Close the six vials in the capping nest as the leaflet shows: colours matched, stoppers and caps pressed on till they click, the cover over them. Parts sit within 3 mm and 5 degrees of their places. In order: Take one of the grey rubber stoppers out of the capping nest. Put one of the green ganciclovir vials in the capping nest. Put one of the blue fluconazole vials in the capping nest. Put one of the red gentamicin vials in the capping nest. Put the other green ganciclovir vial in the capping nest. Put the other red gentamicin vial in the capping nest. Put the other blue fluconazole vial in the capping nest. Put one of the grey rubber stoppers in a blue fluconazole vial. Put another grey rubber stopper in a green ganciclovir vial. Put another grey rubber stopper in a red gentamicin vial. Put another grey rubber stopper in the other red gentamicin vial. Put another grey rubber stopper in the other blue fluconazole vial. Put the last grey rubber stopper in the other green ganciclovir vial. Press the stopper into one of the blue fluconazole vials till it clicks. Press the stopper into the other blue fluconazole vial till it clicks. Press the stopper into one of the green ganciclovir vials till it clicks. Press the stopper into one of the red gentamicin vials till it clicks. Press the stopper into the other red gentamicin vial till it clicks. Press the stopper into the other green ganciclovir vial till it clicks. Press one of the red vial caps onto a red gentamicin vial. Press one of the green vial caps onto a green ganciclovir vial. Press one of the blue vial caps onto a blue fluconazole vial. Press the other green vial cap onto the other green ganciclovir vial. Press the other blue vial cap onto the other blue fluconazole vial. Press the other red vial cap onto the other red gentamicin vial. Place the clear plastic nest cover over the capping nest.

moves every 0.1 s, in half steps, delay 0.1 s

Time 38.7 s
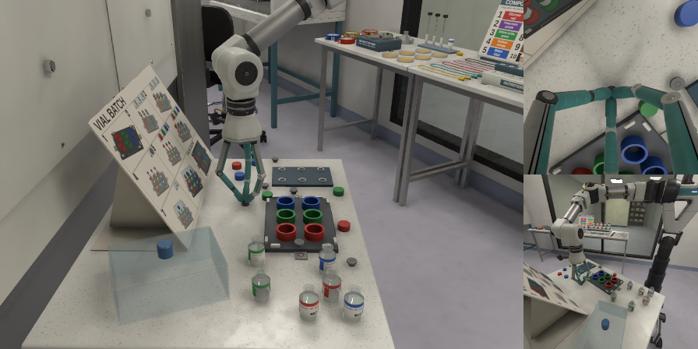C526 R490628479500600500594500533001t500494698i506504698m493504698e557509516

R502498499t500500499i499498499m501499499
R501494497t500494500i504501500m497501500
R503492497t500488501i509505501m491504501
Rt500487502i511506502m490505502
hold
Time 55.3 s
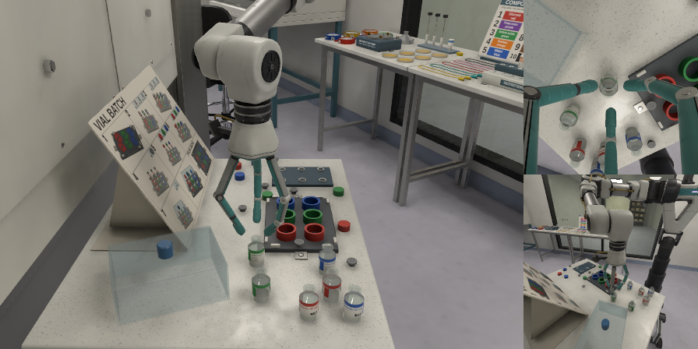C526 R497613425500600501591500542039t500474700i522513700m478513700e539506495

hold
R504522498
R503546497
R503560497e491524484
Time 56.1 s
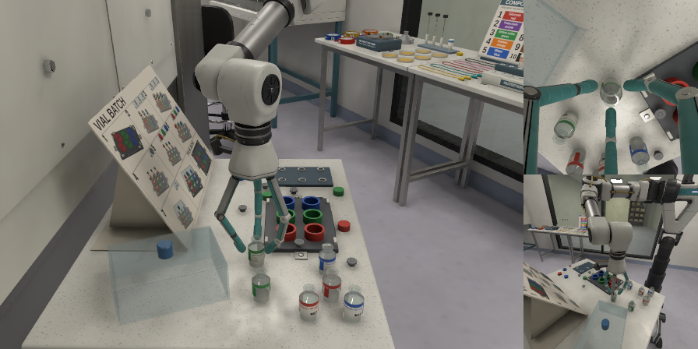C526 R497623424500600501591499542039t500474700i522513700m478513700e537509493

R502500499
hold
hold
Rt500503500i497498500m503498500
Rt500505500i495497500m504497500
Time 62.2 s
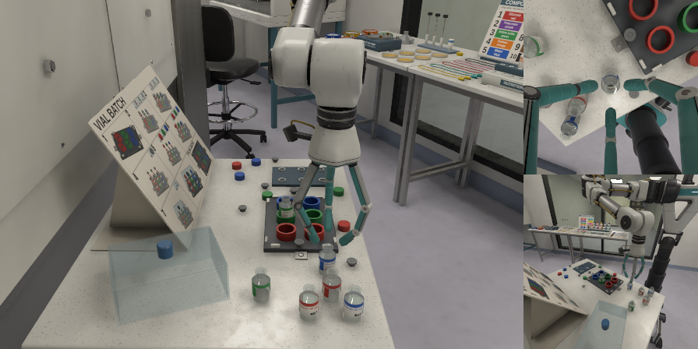C526 R529613417500600500591500542039t500474699i523513700m478513700e540506498

hold
R502524499
R502546499
R502560499
R501556497
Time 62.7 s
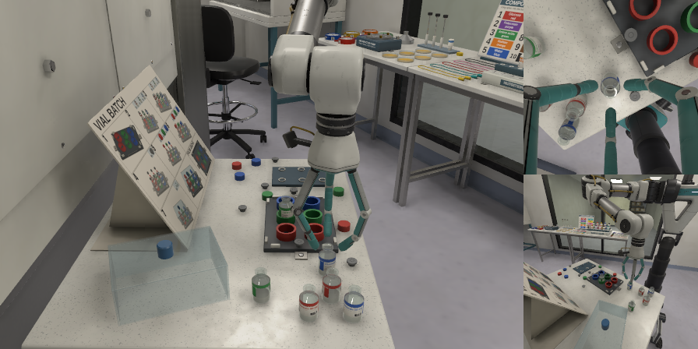C526 R529618418500600500591500542040t500474699i523513700m478513700e540508497

R504538498
R504520498
Re499496498
hold
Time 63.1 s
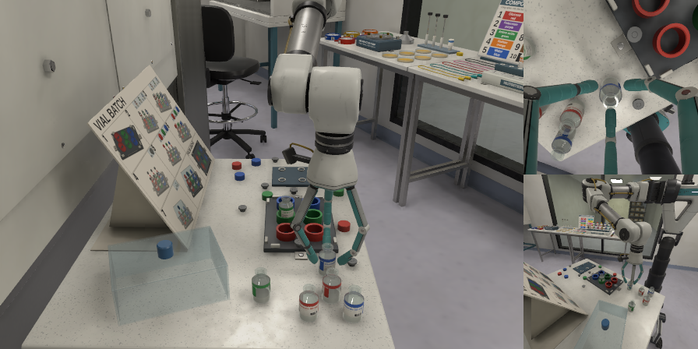C526 R529623417500600500591500542039t500474699i523513700m478513700e539510496

hold
hold
hold
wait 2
Rt500504500i495497500m505497500
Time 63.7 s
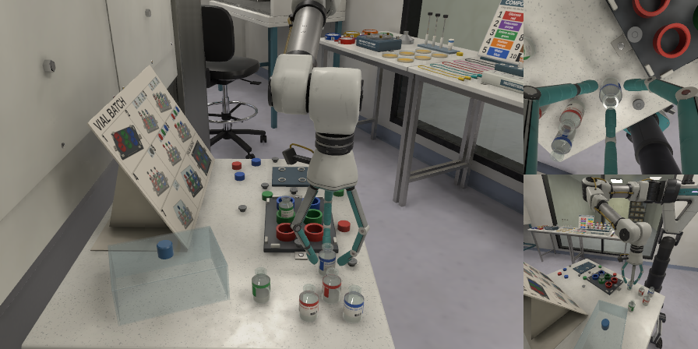C526 R529623417500600500591500542039t500474699i523513700m478513700e539509495

hold
Rt500504500i495497500
Rt500504500i495497500m505497500
Rt500504500i495497500m505497500
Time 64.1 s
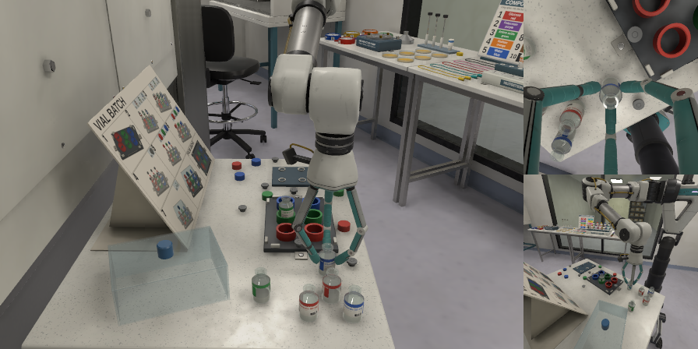C526 R529623417500600500591500542027t500479699i517510700m483510700e539509495

Rt500504501i499499500m501500500
Rt500503499i494497498m505497498
Rt500507497i489494495m510494495
Rt500509496i486492494m513491494
Ri487493495m513493495
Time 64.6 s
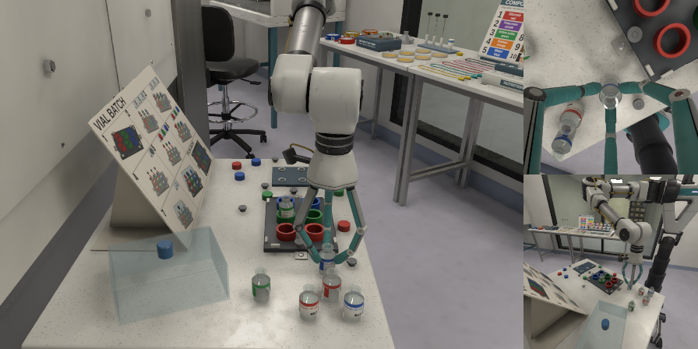C526 R529623417500600500591500542025t500480699i516509699m484509699e539509496

R500480506i488493496m512493496
R497448519
R488420549t500507498i490494497m510494497
R477410588t500506499i492496498m508495498
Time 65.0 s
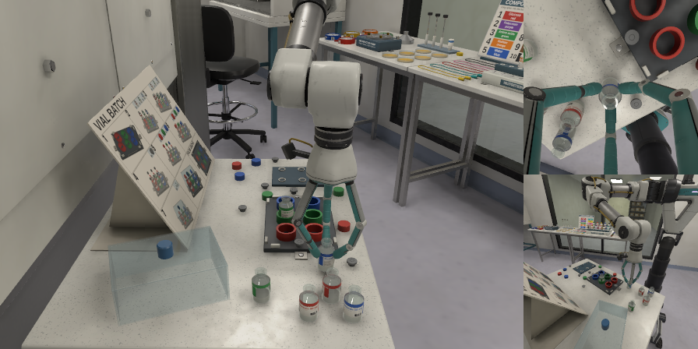C526 R528618420500600500591500542025t500481699i515509699m484509699e541507499

R464418626
R457432651502500499500i492495497
R454446663m509495497
R454454667
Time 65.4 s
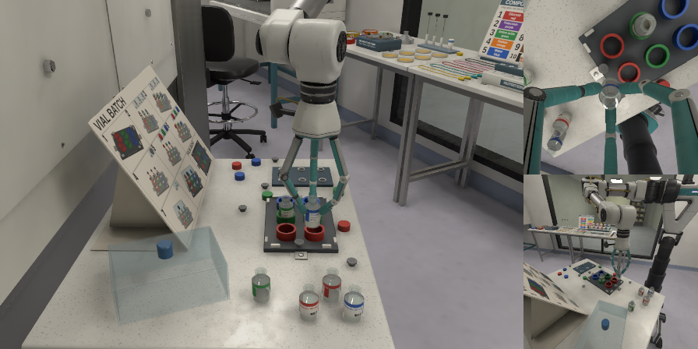C526 R521606441500600500591500542025t500480699i516509699m484509699e557504517

R454472663
R459504659
R466536630
R479564585
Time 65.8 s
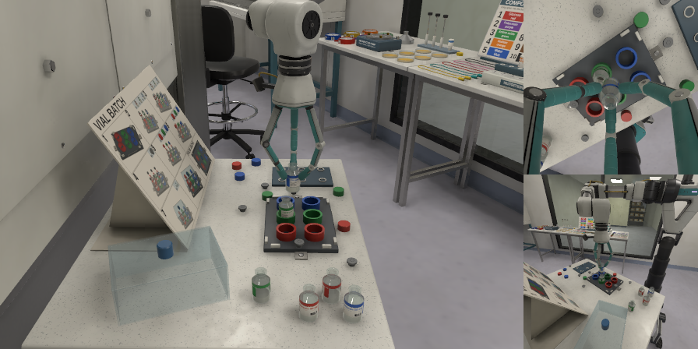C526 R515604463500600500591500542025t500480699i516509699m484509699e570505526

R489562541
R497544514
hold
hold
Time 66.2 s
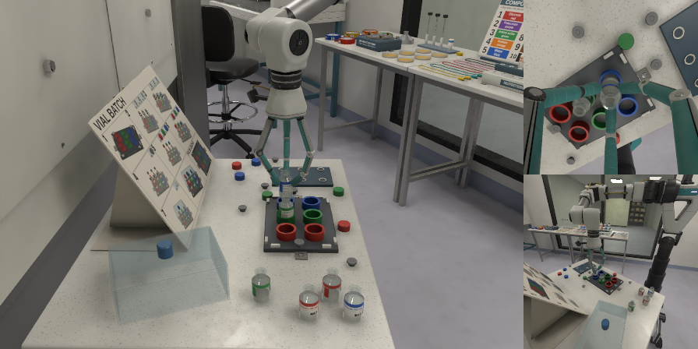C526 R513613471501600500591499542025t500480699i516509699m484509699e573506527

hold
hold
R506506498
R506514498
R506524498
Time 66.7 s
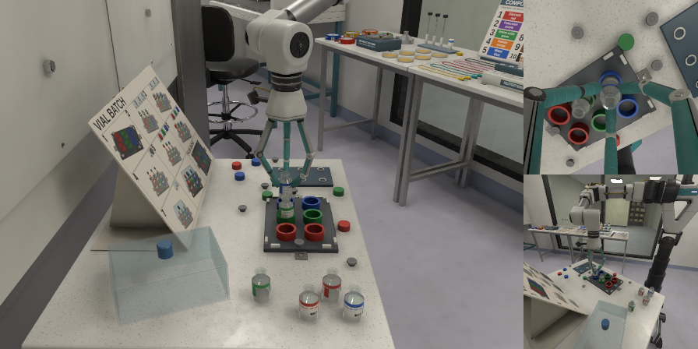C526 R513614471500600500591500542025t500480699i516509699m484509699e573506527

R504528498e490498498
R504528498t500506498i492496497m508494497
R502522499
R504514498
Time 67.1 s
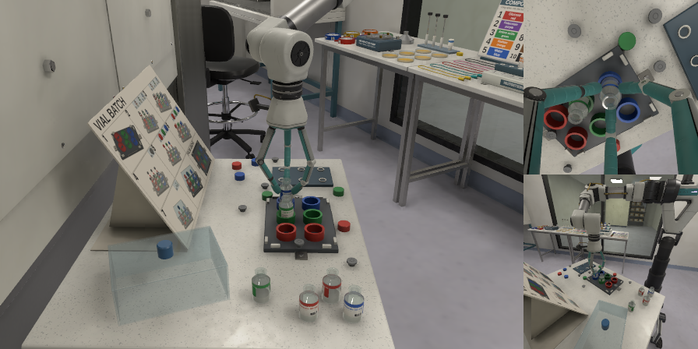C526 R513619471500600500591500542025t500480699i516509699m484509699e571507526

hold
hold
hold
hold
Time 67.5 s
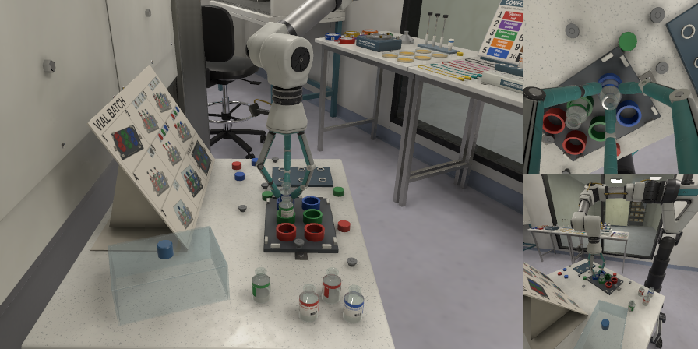C526 R513620471500600500591500542025t500480699i515509699m484509699e570507526

R502500499t500503499i496498499m504497499
Rt500501500i500500501m500500501
R502500499t500499500i501501500m499501500
Rt500498500i501501500m499501500
Rt500497500i502501499m498501499
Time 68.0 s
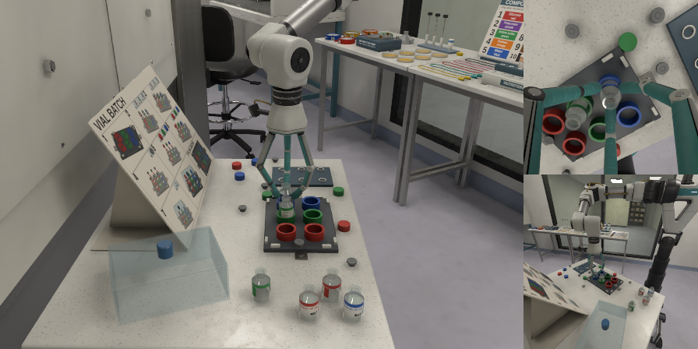C526 R513621472500600500591500542028t500479699i517510700m482510700e570507526

R503494497t500497500i502501500m498501500
R505464496t500497500i505502500m496502500
R505432487i504502500
R514422446m497502500
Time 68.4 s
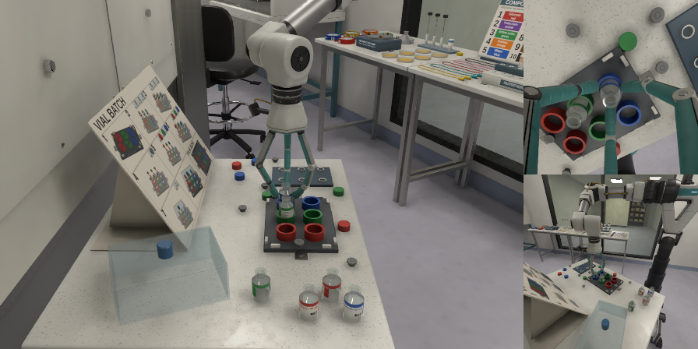C526 R513617471500600500591500542036t500475699i521512700m479512700e571506527

R524432398500498500500t500499500
R533458358500496500500e430486458
R535478335e408486437
R539492329e395486421
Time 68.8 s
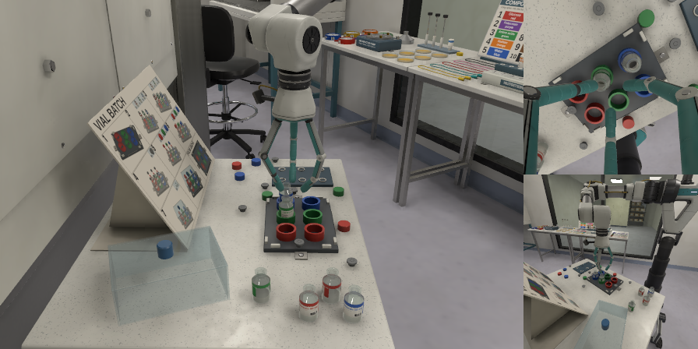C526 R517609453500600500590500543039t500474699i522513699m477513700e563504521

R540498329500498500500
R542500328
R542502328
R542504328498498501500e400502373
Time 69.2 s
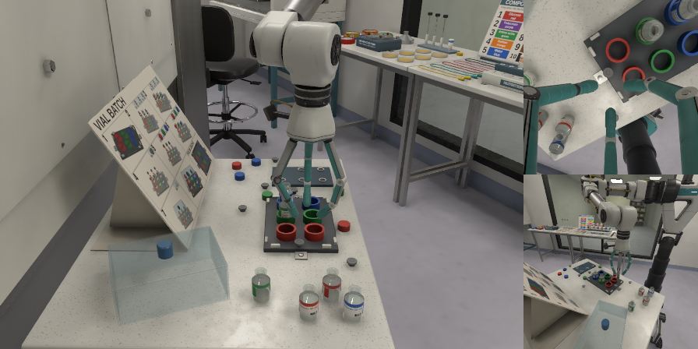C526 R522609427500600501590500544039t500474699i522513699m477513700e546503505

R540508333498496501500
R534514360
R528520392
R518516436
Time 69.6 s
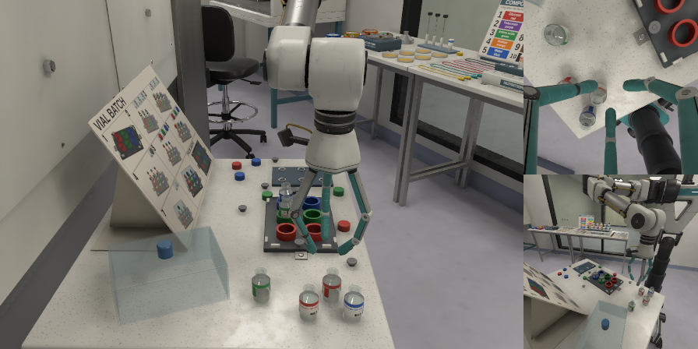C526 R527611404500600501589500546039t500474699i522513699m477513700e532504485

hold
R506502489
hold
hold
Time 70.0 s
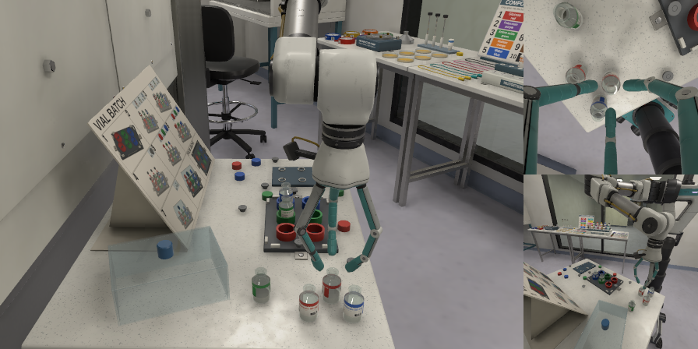C526 R528613400499600500589500546039t500474699i522513699m477513700e531506481

R502522499
R502546499
R502560499
R502556499
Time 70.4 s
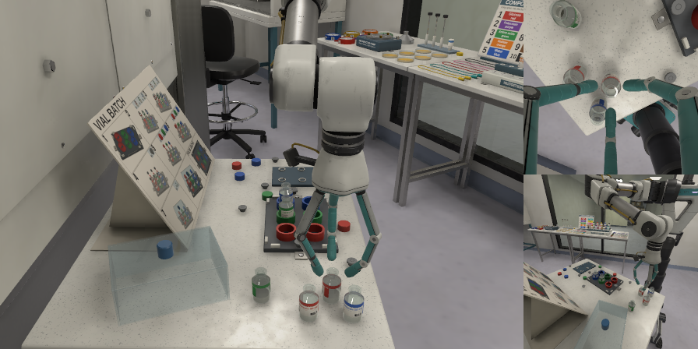C526 R528618400500600500589500546039t500474699i522513699m477513700e531508480

R504538498500500500500
R504520498
hold
hold
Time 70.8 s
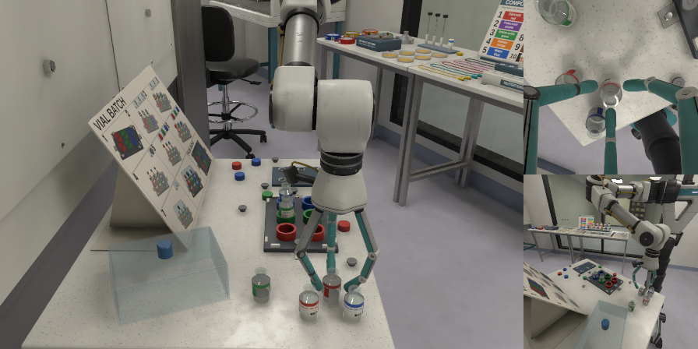C526 R528623400500600500589500546039t500474699i522513699m477513700e530511479

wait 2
Rt500504500i496498500m505497500
hold
Rt500504500i496498500
Rt500504500i496498500m505497500
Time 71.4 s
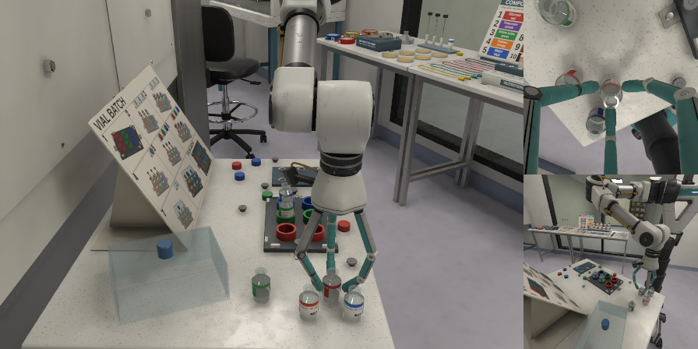C526 R528623400500600500589500546032t500477699i519511699m481511700e530511479

Rt500504500i496498500m505498500
Rt500504500i496498500m505497500
Rt500502499i496498498m504497498
Rt500506498i491494497m509494496
Rt500509497i488493495m513493495
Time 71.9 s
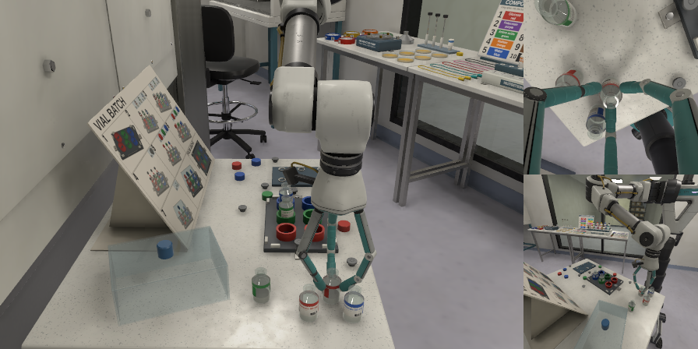C526 R528623400500600500589500546026t500480699i517510699m484509700e530511479

hold
R502482504m512494496
R498454510500502500500m511493496
R488436538500506500500e522462552
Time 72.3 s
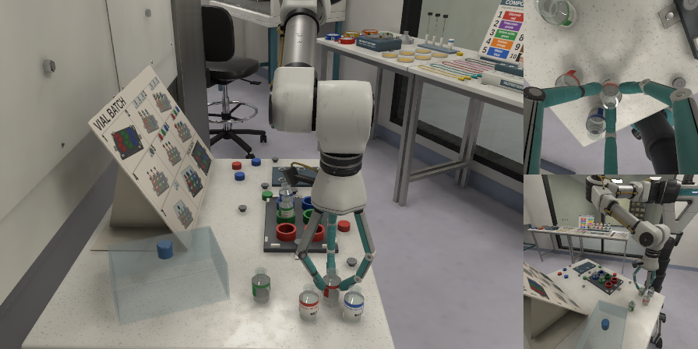C526 R528622400500600500589500546025t500480699i516509699m485509699e531510480

R473436579500514500500
R459452619500520500500
R448468644500524500500
R443480652500524500500
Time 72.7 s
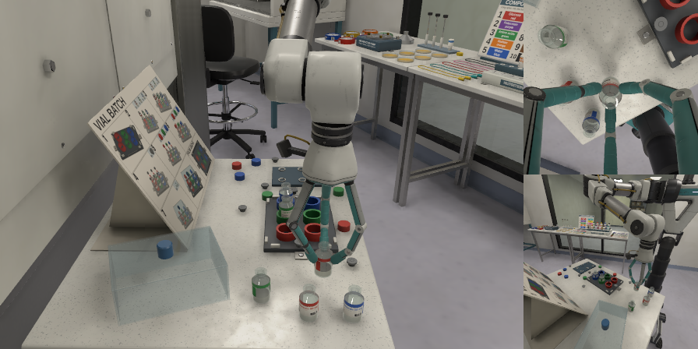C526 R524614412500600500592500539025t500480699i516509699m484509699e538505495

R444488654502524499500e586492611
R448498639502522499500
R460508615502518499500
R473512579500514500500
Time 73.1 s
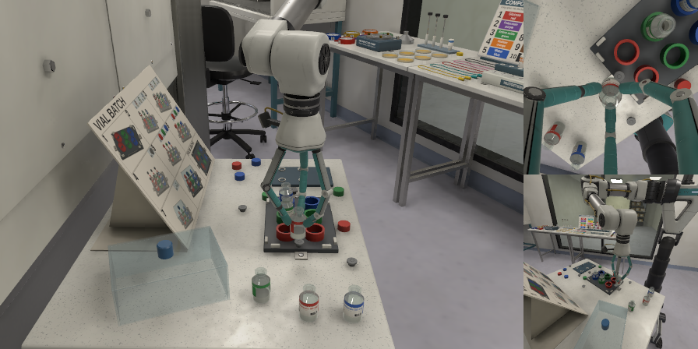C526 R516612433500600500596500528025t500480699i516509699m484509699e548504508

R486510543
R494504518501504502500
hold
hold
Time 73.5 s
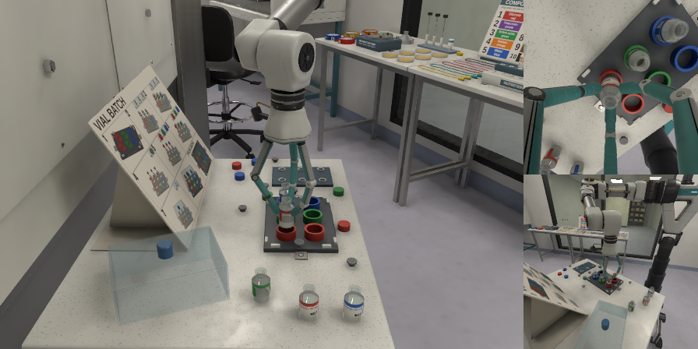C526 R512614443500600499597500523025t500480699i516509699m484509699e553505513

hold
R504504498
R504514498
R504522498
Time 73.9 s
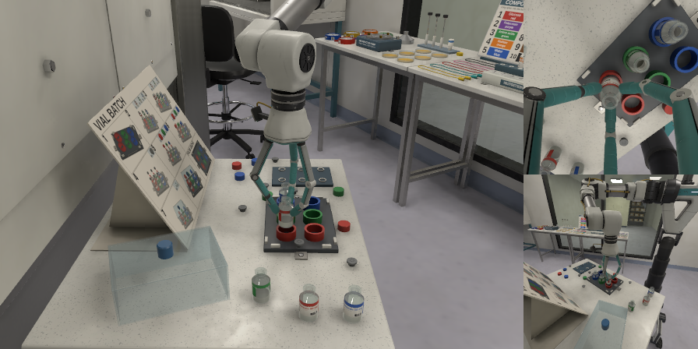C526 R512614443500600500597500523025t500480699i516509699m484509699e553505513

R504528498i490493497
R504528498
R504524498
hold
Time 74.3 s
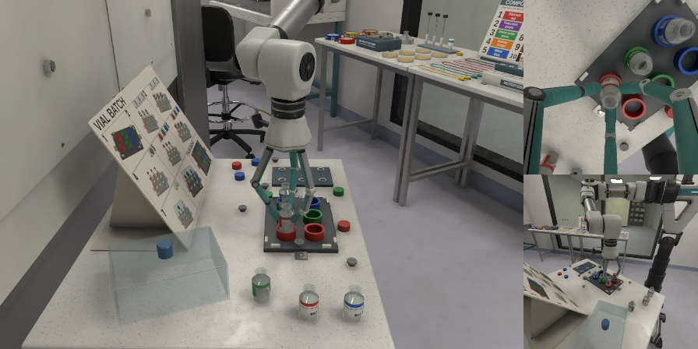C526 R512619443500600500597500523025t500480699i516509699m484509699e552507512

R504506498
hold
hold
hold
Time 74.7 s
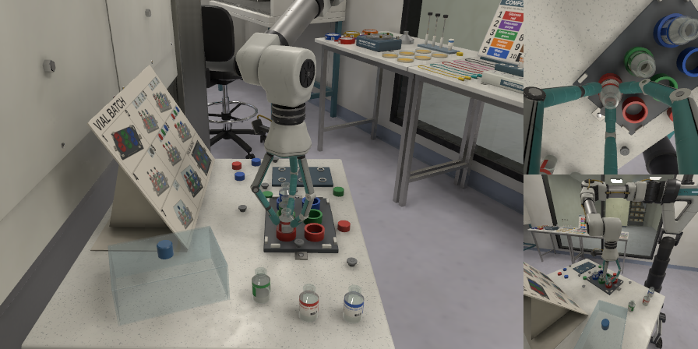C526 R512620443500600500597500523025t500480699i516509699m484509699e552507512

R502500499t500507498i492495497m508495497
R502502499t500502499i497498499m503498499
Rt500499500i501500500m499500500
Rt500499500i501501500m499501500
Rt500498500i502501500m498501500
R504494498t500498500i502501500m498501500
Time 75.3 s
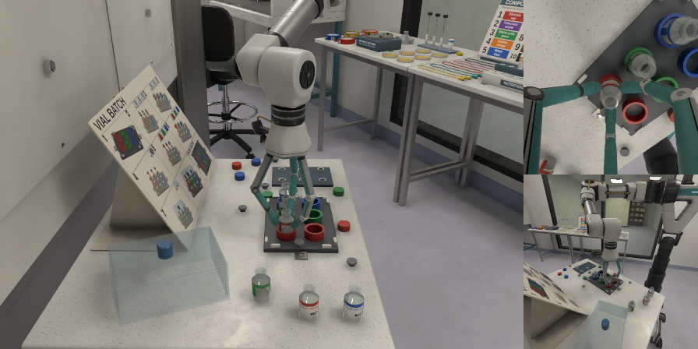C526 R512621443500600500597500523028t500479699i518510699m483510700e552507512

R503466497t500495500i504502500m495503500
R500436489t500497500i504502500
R488424451i503502500e481476482
R475432406e445476443
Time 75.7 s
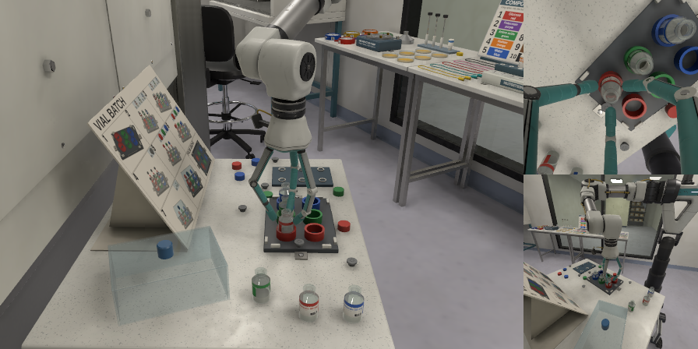C526 R512616443500600500597500523038t500474699i522512699m478512700e553507513

R465456365e416482403
R456478345
R456496339
R459506341
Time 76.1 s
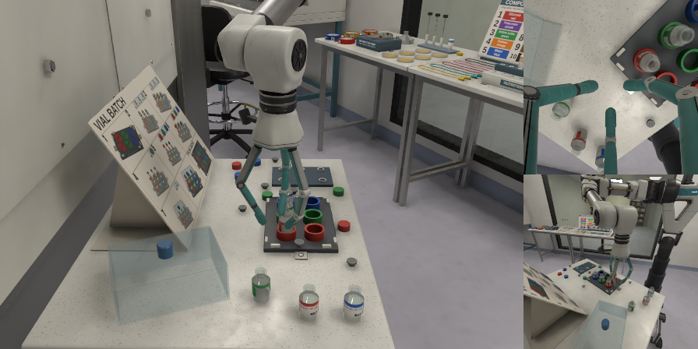C526 R505609421500600500597500523039t500474699i522513699m478513700e539503495

R466514364500500500500
R475520395
R486518436
R495510467
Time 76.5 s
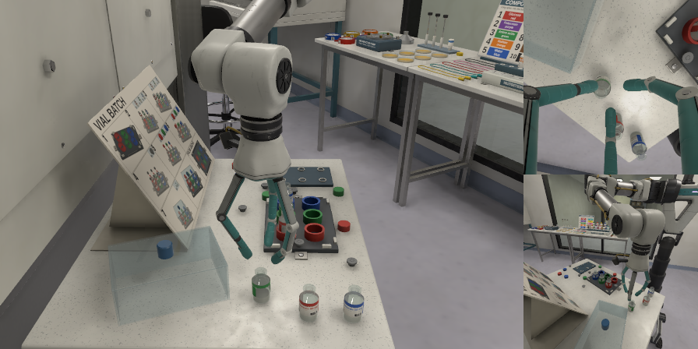C526 R500612402501600501597499523039t500474699i522513699m478513700e530506479

hold
hold
hold
R502522499
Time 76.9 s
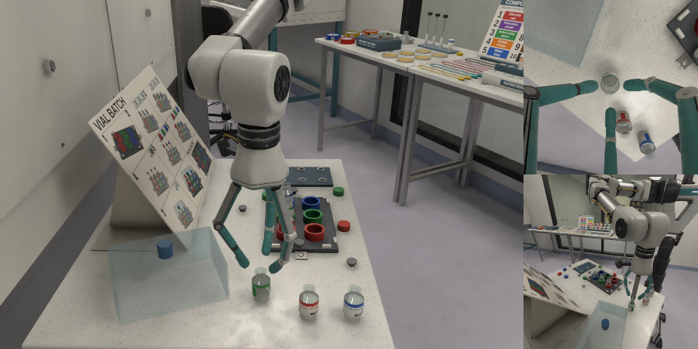C526 R499613401500600500597500523039t500474699i522513699m478513700e529507477

R502544499
R502558499e497526488
R501554497
R502538499
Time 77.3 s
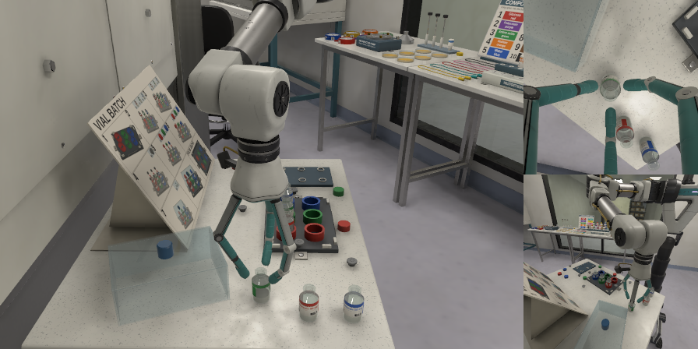C526 R499619401500600500597500523039t500474699i522513699m478513700e529509476

hold
hold
R504500498
hold
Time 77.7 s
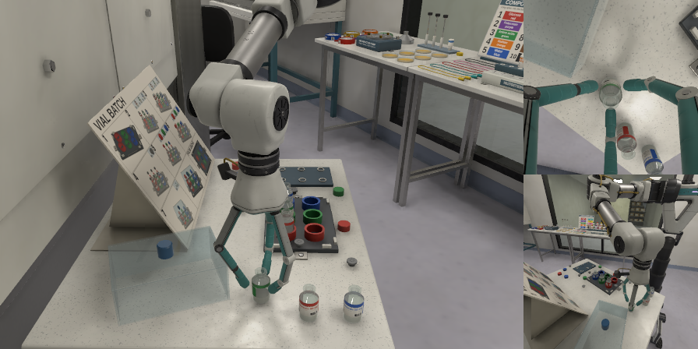C526 R499623401500600500597500523039t500474699i522513699m478513700e529511475

hold
Rt500504501i496498500m505497500
hold
Rt500504500i496498500
Rt500506500i496498500m505498500
Rt500506500i496498500m505498500
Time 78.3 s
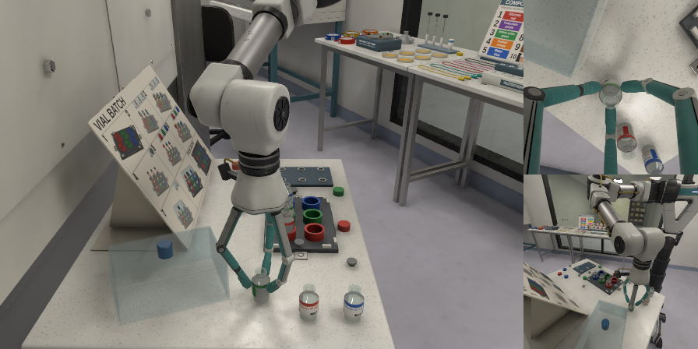C526 R499623401500600500597500523030t500478700i519511699m482510700e529511475

Rt500501500i496498500m501500500
Rt500503498i495497498m505496498
Rt500507497i490494496m510493496
Rt500509497i490494496m511493496
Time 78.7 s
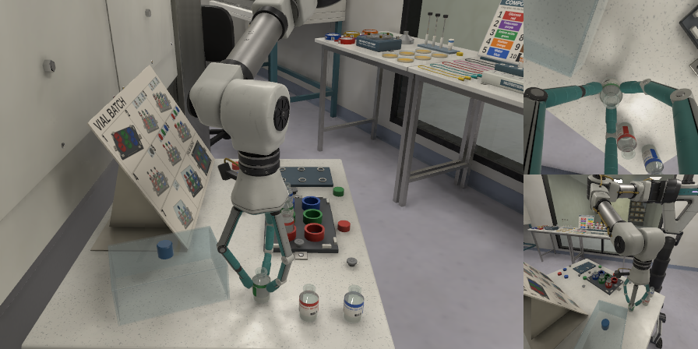C526 R499623401500600500597500523026t500480699i517510700m483510700e529511475

Rt500507498i493496498m509494497
R503480503
R508452509
R519424533
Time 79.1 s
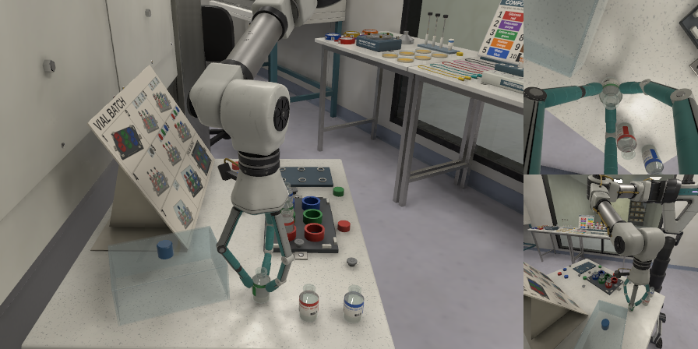C526 R499622401500600500597500523025t500481699i516510699m484509700e529510476

R534412566
R552420602
R564436625
R572454639t500507498i491494497m510494496
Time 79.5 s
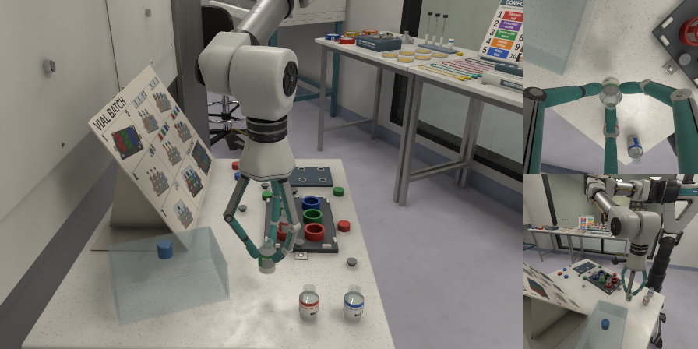C526 R503611409500600500597500523025t500481699i516510699m484509700e533505486

R573464643t500508498i490494497m512493496
R574470644t500509497i489493496m513492495
R575474646
R573490641m512492496
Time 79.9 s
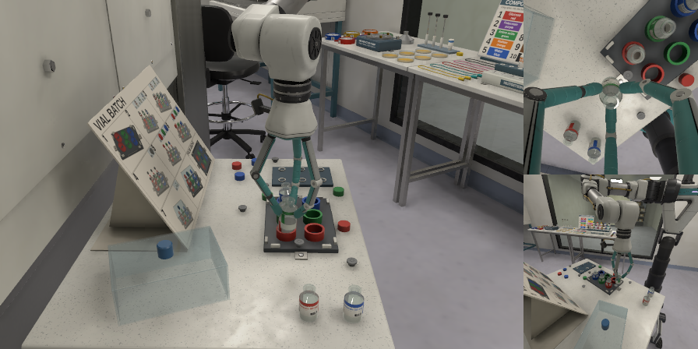C526 R515605434500600500597501523025t500481699i516509699m484510699e553503513

R570516633
R556544607
R538562569
R520558533
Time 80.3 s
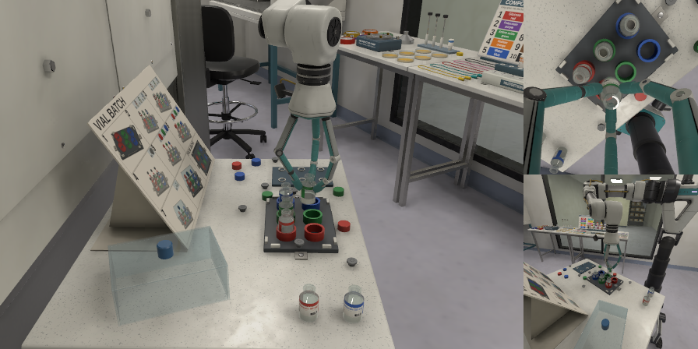C526 R525607454500600500597500523025t500481699i516509699m484510699e570505526

R508538509
hold
hold
hold
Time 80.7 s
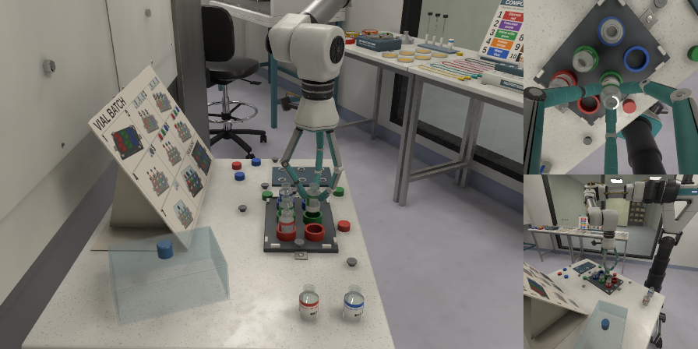C526 R526614457500600500597500523025t500481699i516509699m484510699e570506526

hold
R504506498
R504514498
R504524498e493498499
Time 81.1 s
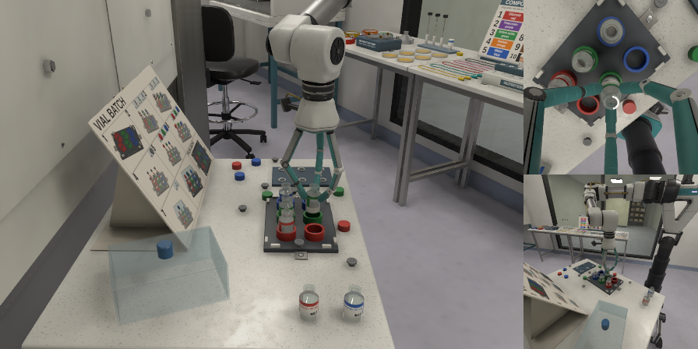C526 R526615457500600500597500523025t500481699i516509699m484510699e570507525

R503528497
R501526497
R501522497
R502514499
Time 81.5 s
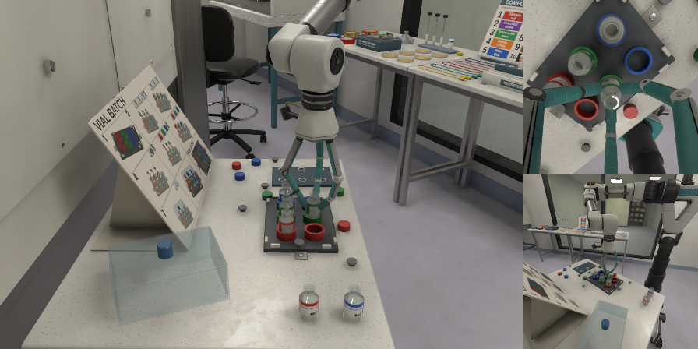C526 R526619457500600500597500523025t500481699i516509699m484510699e567506524

Rt500508498i488494496m512491495
hold
hold
hold
